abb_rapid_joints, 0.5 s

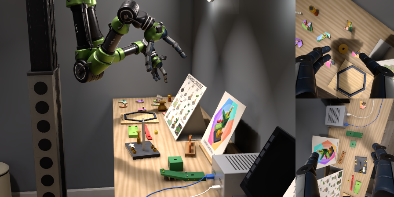R joints 46 1 140 37 -92 133, 426 -461 444, 33 -23 -92, -93 -26 -27, 126, tips 0 -75 146, 12 74 147, -12 74 147. L joints 38 6 95 43 -89 77, 513 454 206, 30 16 -94, 47 -88 0, 70, tips 0 44 146, 12 -42 146, -12 -42 146. Torso joints 817. Base. Camera 233 -1966 650, 8 97 -23, 100 -8 -1
T_ROB_R: MoveAbsJ [45.5,1.5,140.1,36.8,-92.2,133.2], vmax, fine, tool0;
T_ROB_R: g_MoveTo 126.1;
T_ROB_R: Set_thumb [0.0,-74.9,145.6];
T_ROB_R: Set_index [11.5,73.7,146.7];
T_ROB_R: Set_middle [-11.5,73.7,146.7];
T_ROB_L: MoveAbsJ [38.1,6.0,94.8,42.6,-89.4,76.9], vmax, fine, tool0;
T_ROB_L: g_MoveTo 69.7;
T_ROB_L: Set_thumb [0.0,44.5,145.8];
T_ROB_L: Set_index [11.5,-42.4,146.2];
T_ROB_L: Set_middle [-11.5,-42.4,146.2];
Set_torso [817.5];
Set_base [0.0,0.0,0.0];

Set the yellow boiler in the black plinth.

T_ROB_R: MoveAbsJ [45.5,1.5,140.1,36.7,-92.2,133.2], vmax, fine, tool0;
T_ROB_R: Set_index [11.5,73.6,146.8];
T_ROB_R: Set_middle [-11.5,73.6,146.8];
T_ROB_L: MoveAbsJ [38.3,9.1,84.1,41.6,-88.5,76.5], vmax, fine, tool0;
T_ROB_L: Set_thumb [0.0,44.4,145.8];
T_ROB_L: Set_index [11.5,-42.7,146.2];
T_ROB_L: Set_middle [-11.5,-42.7,146.2];
